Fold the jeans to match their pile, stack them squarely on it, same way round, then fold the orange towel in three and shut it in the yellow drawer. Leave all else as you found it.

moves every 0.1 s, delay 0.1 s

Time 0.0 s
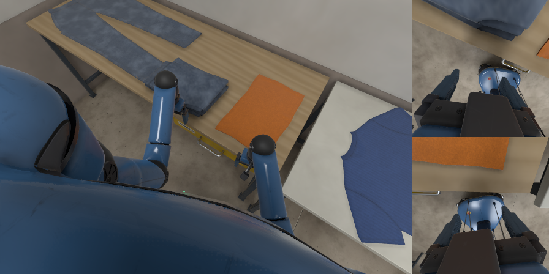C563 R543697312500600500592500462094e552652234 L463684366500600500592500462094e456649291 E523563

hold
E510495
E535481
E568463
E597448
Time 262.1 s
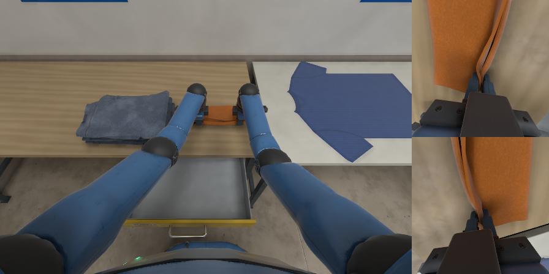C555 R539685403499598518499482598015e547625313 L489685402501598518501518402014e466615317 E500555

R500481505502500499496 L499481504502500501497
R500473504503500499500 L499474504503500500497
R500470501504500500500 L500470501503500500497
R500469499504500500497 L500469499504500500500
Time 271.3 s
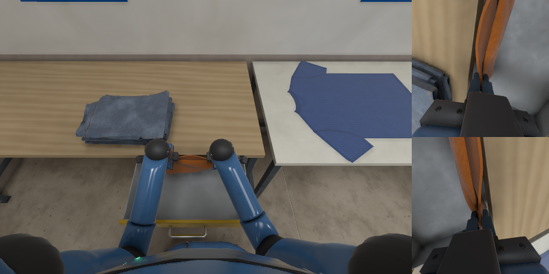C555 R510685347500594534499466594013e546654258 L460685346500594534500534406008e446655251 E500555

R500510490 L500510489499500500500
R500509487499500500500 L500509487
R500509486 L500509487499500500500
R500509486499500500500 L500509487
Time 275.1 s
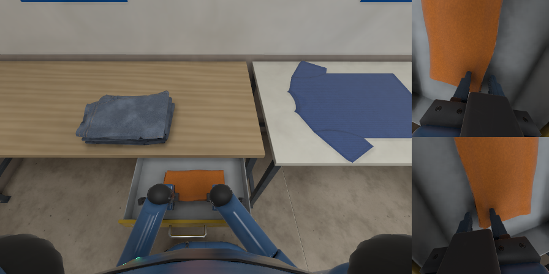C555 R510712315500597526499474597041e559654236 L460712315500597525501525403041e438652223 E500555

hold
R500494500501500500500 L500492500501500500496
R500486501 L500484501
R501478502502500500500 L501478502502500500500
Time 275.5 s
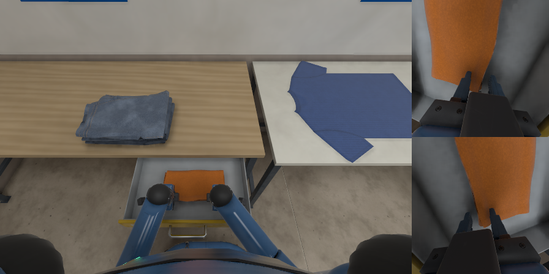C555 R510709315500596526499474596041e559654236 L460709315500597526500526403041e438652222 E500555

R502473504503500500500 L502474503504500500500
R505471506506500500500 L505473504506500500500
R509471508509500500500 L508475505508500500500
R513472508510500500500 L511477504509500500500
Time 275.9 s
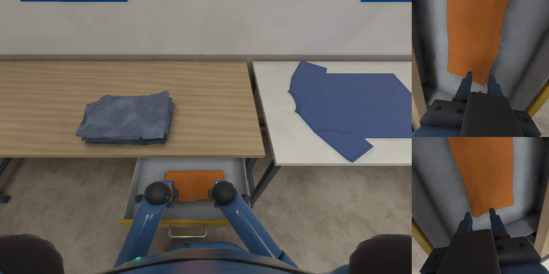C555 R512698317500594533500467594041e560654235 L462699316500594533501533406037e437652221 E500555

R516472509510500500500 L513479504509500500500
R517474510510500500500 L514482504509500500500
R517476510509500500500 L514486503510500500500
R518478510509500500500 L514488502510500500500
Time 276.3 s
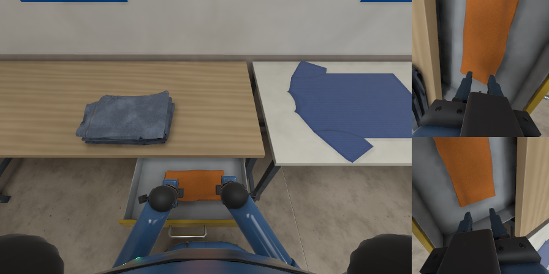C555 R520685321499588548500452588041e563653228 L468689318500588548501548412037e432651220 E500555

R520479510509500500500 L514489502510500500500
R521480511509500500500 L514490502511500500500
R523481512508501499500 L515491501511500499500
R524482513508501499500 L516492500510500499500
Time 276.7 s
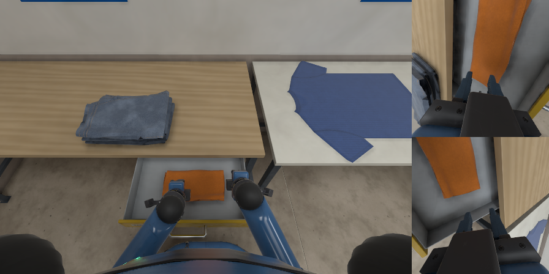C555 R528677326499582558500442582041e563652224 L474685319499580560501560420037e427650220 E500555

R524484512508500500500 L515493500510500500500
R521488510507500500500 L512496500508501500500
R516492507505500500500 L509498499506501500500
R508495504 L505499499
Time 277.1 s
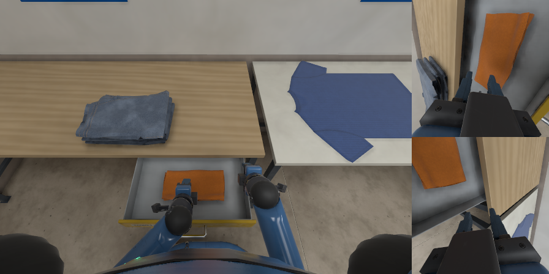C555 R538671331499575566500434575041e560651218 L480683319500571570500570429037e422649223 E500555

L502500500501500500500
hold
hold
hold
hold
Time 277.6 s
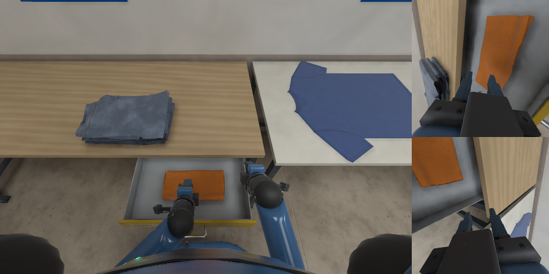C555 R539670331499574567500433574041e560651218 L481683319500570571500571430037e422649224 E500555

B497500500
B486500500
L500499499 B470500500
B457500501
B448500501
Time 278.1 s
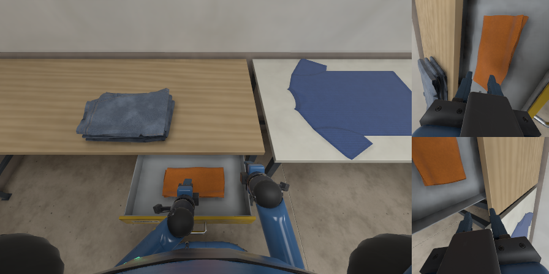C556 R539671330499575566500434575041e560650216 L481683317500571570500570429037e422649221 E500555

B443500500
B444500500
B451500501
B462500501
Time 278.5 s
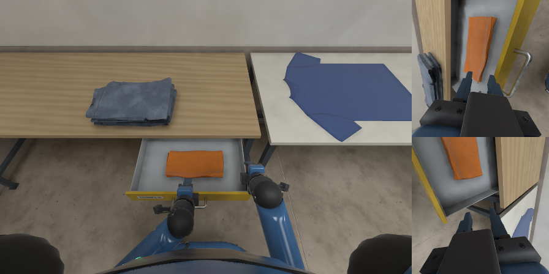C555 R539670332499574567500433574041e560651220 L481682319500570571500571430037e422650225 E500555

B475500500
B489500500
hold
hold
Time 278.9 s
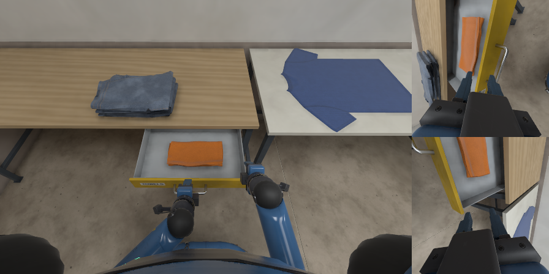C555 R539670332499574567500433574041e560651220 L481682319500570571500571430037e422650225 E500555

hold
hold
hold
hold
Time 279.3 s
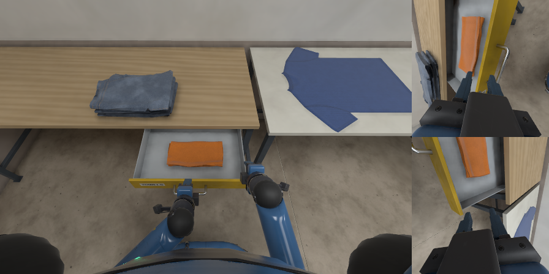C555 R539670331499575567500433575041e560651218 L481683318500570571500571430037e422649223 E500555

hold
hold
hold
L500505496
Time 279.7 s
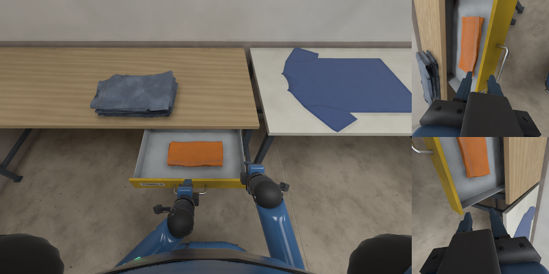C555 R539670331499575567500433575041e560651218 L481683318500570571500571430037e422649223 E500555

L500511493
L500517492
L501521492
L501523493
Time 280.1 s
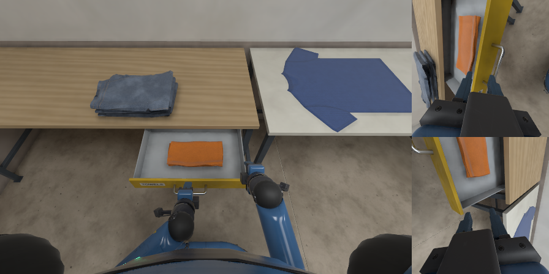C555 R539670331499574567500433574041e560651219 L481687316500570571500571430037e420649224 E500555

L500523495
L500522498
L501521500499500500500
L500520505
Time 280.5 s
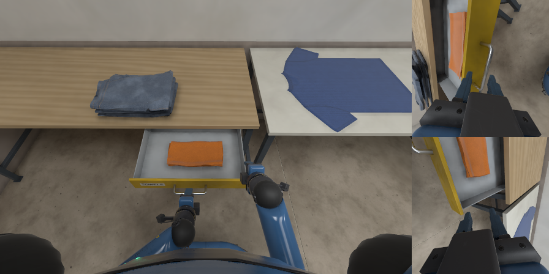C555 R539670331499574567500433574041e560651218 L481699314500570571500571430037e419649224 E500555

L500519511
L500518515
L500516515
L500513512
